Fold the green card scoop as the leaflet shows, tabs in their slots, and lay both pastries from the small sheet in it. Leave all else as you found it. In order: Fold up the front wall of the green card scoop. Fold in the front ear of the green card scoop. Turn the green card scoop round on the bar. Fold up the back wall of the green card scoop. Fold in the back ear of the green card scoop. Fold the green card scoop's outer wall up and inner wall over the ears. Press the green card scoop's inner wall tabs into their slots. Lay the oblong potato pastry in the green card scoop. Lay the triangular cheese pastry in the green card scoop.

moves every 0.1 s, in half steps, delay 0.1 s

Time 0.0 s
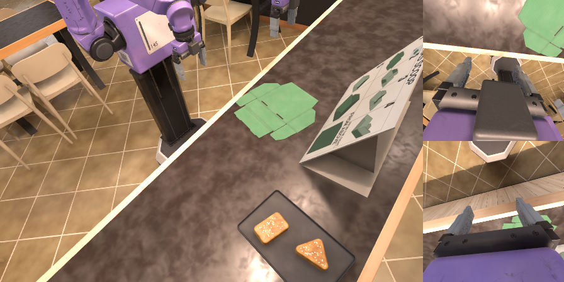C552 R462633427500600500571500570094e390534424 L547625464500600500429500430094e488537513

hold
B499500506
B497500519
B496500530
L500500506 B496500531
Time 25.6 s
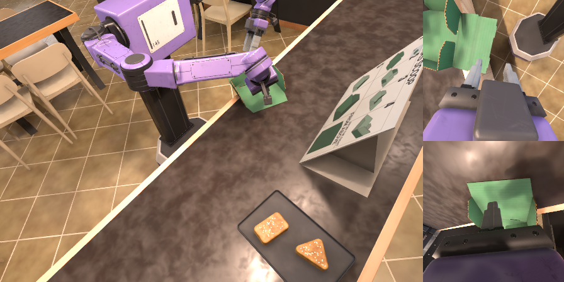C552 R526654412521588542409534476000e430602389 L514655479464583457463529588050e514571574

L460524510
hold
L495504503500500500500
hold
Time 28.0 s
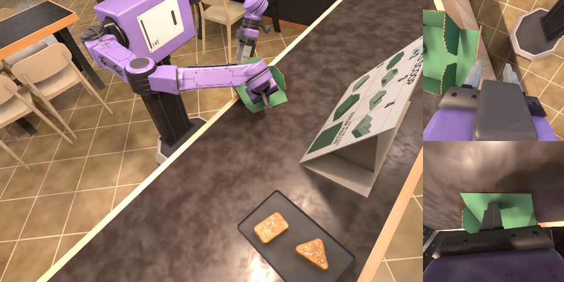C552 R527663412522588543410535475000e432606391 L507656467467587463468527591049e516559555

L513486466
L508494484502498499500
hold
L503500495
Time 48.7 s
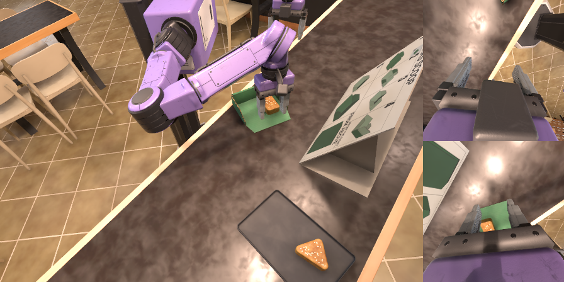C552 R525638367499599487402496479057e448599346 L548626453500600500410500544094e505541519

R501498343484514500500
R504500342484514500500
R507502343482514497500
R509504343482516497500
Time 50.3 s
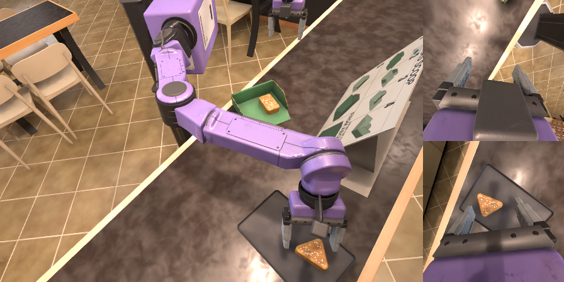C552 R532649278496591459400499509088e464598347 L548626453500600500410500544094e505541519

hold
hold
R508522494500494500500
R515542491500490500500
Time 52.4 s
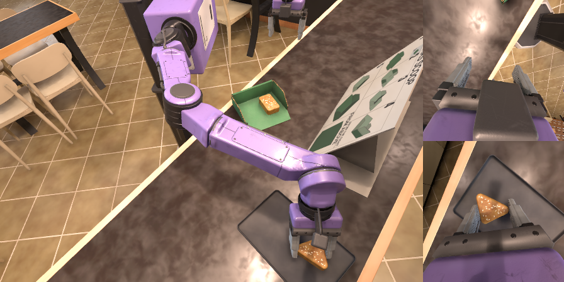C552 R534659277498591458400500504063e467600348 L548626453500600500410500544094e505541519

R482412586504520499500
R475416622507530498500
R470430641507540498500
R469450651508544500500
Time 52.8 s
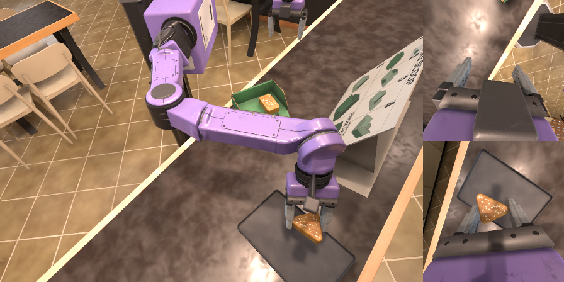C552 R532646292495591460401502515063e459598347 L548625453500600500410500544094e506541519

R468464655508546502500
R468472657508548502500
R467478659505548503500
R467482661503548503500
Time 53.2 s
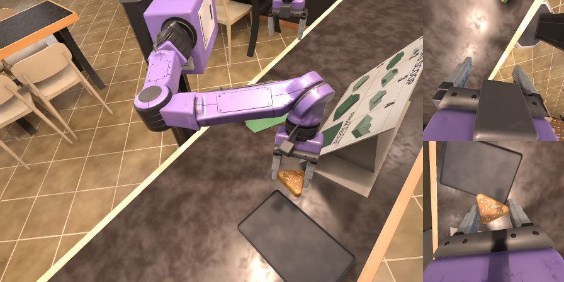C552 R527640318486593466409502541063e452598346 L548626453500600500410500544094e506541519

R467486661503548503500
R467490661501548504500
R467494661501548504500e524476504
R467498661500548506500
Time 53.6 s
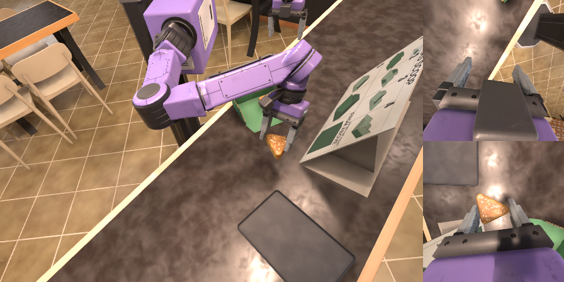C552 R522637345477593471423501564063e452597346 L548626453500600500410500544094e505541519

R466500663499548506500
R466504663498548508500
R467508661496546507500
R467518653497538505500
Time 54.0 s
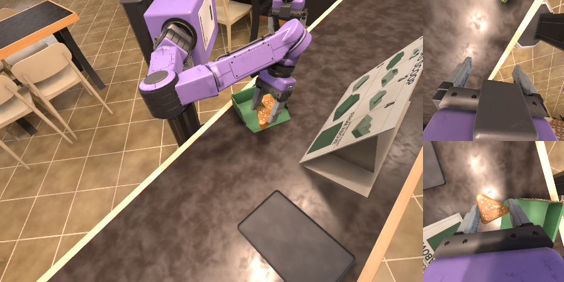C552 R517638372467592477443500582063e458590348 L548625453500600500410500544094e505541519

R470528639499528504500e560464522
R476542609501516502500e554486516
R484548577e541502509
R491538543502504500500e526508505
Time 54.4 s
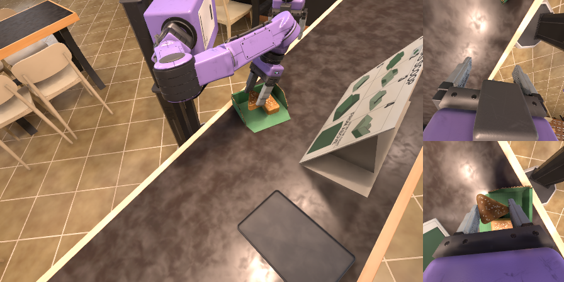C552 R513643394462590481456501590063e468582351 L548625453500600500410500544094e505541519

hold
hold
hold
hold
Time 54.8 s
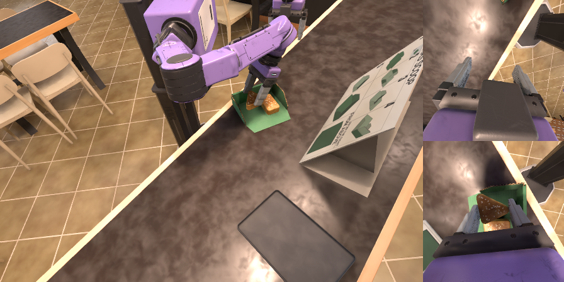C552 R512646398462591482457500590063e472583352 L548626453500600500410500544094e505541519

hold
R500516500
R500534500
R500552500
R500560500
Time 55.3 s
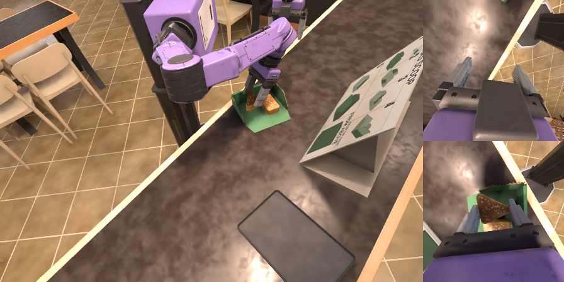C552 R512649398461590482457500590063e472584352 L548625453500600500410500544094e505541519

R500556500
R500546500
R500530500
R500518502500500500514
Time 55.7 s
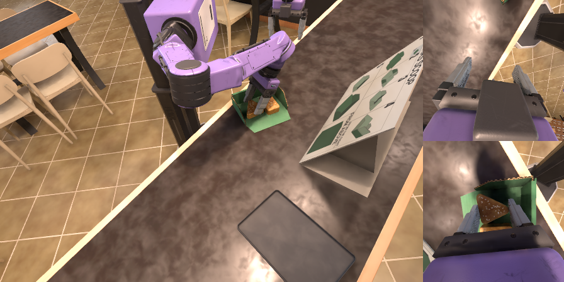C552 R512658398461590482457500590063e474588352 L548626453500600500410500544094e505541519

R500508500500500500510
hold
hold
hold
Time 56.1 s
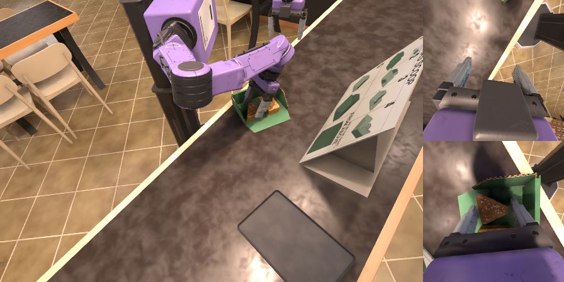C552 R512660398461590482457500590073e475588352 L548625453500600500410500544094e505541519

hold
R500484502
R500464502e490492498
R500438502
R499418498500500498500
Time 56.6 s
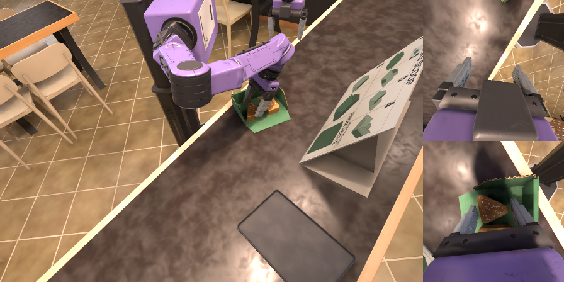C552 R512658398461590482457500591073e474588352 L548626453500600500410500544094e505541519

R497402489505500487500
R490396473510500476521
R482400448517500467500
R472408423518500463500
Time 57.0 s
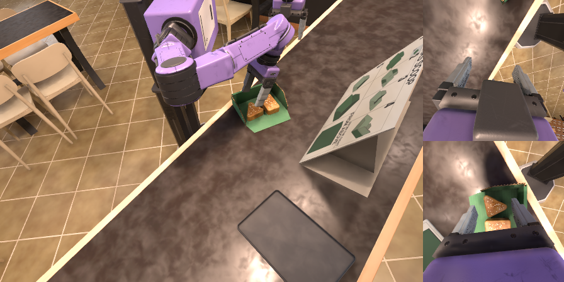C552 R512643396467593484457500590091e466584350 L548626453500600500410500544094e505541519

R468424401518500463500
R467440394518498463500e385634497
R473460406514498469500e409610510
R478474426510500478500e426566514
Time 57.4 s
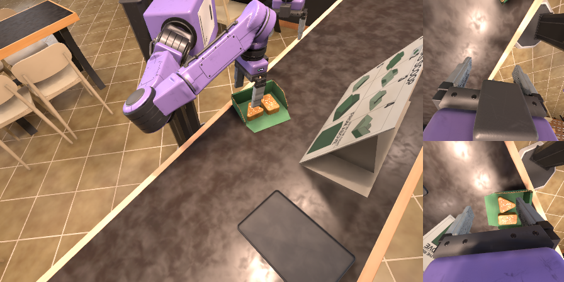C552 R506629382489599495457500590094e443602347 L548625453500600500410500544094e505541519

R485486455505502487500
R493492478
hold
hold
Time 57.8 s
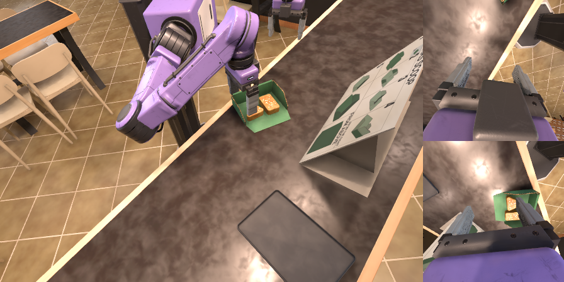C552 R503625372500600501457500590094e434611349 L548625453500600500410500544094e506540519

R500500500
hold
hold
hold
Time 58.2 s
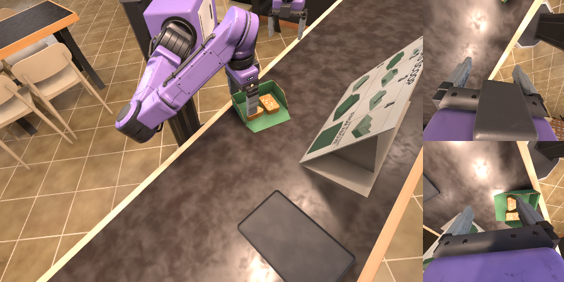C552 R503625372500600500457500590094e434611349 L548626453500600500410500544094e506540519

R500500500
hold
hold
hold
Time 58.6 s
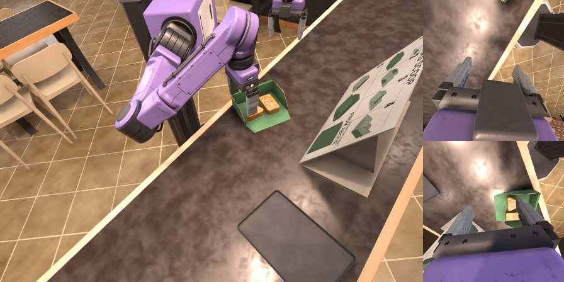C552 R503625372500600500457500590094e434611349 L548626453500600500410500544094e506540519

hold
hold
hold
hold
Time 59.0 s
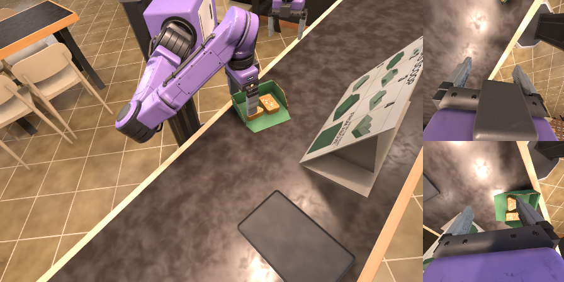C552 R503625372500600500457500590094e434611349 L548625453500600500410500544094e506540519

done
